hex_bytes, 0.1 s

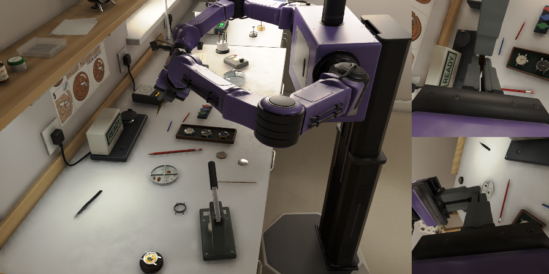R -149 586 1085, -30 49 -82, -40 71 58, 2. L -155 596 1051, -40 71 59, 87 50 -1, 10. Base. Camera 1674, -2 58 81, 100 4 0

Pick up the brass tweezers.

800800800800800800FFF800800800800800800BE1800800800
